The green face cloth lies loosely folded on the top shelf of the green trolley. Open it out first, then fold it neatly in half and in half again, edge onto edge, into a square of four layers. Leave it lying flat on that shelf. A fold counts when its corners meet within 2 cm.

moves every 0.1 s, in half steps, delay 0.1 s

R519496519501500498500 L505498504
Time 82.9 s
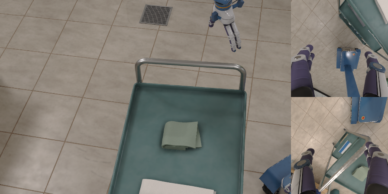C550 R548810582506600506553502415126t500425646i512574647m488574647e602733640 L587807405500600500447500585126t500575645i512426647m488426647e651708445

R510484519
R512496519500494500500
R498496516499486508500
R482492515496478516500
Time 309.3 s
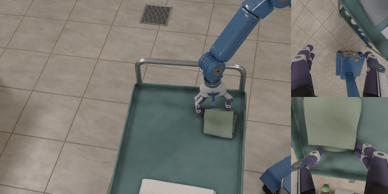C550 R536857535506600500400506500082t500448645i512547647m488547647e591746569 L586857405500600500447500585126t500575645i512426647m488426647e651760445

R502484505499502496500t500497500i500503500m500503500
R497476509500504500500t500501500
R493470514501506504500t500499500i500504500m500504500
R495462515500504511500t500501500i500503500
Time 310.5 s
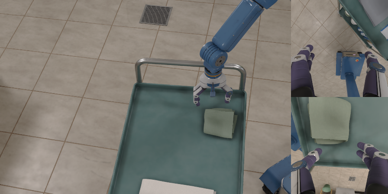C550 R535847537501600499400501504090t500446646i512553647m488553647e595741574 L586857405500600500447500585126t500575645i512426647m488426647e651760445

hold
hold
hold
R506498506501514503500t500495500i500506500m500505500
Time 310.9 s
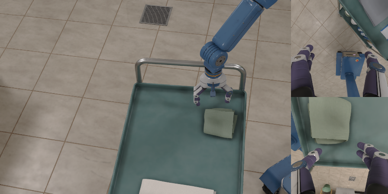C550 R535847537501600499400501504090t500446646i512553647m488553647e595741574 L586857405500600500447500585126t500575645i512426647m488426647e651760445

R510502508501528503500
R511502510499534502500i500504500
R511502510499534502500m500502500
R511504510499534502500
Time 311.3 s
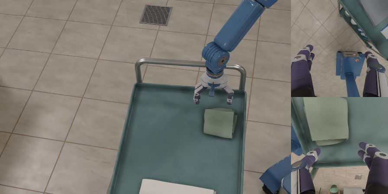C550 R536848537500600499402500520099t500441646i512558647m488557647e596740575 L586857405500600500447500585126t500575645i512426647m488426647e651760445

R511506510502532501500
R507514509502520501500
R504522506
R504524506
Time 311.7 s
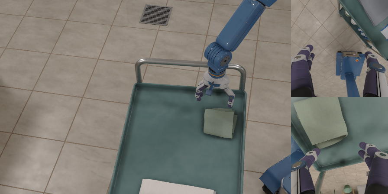C550 R538850539499600500409499540100t500441646i512558647m488558647e596740576 L586857405500600500447500585126t500575645i512426647m488426647e651760445

R502522505
R502516505
R505510504
R509504503
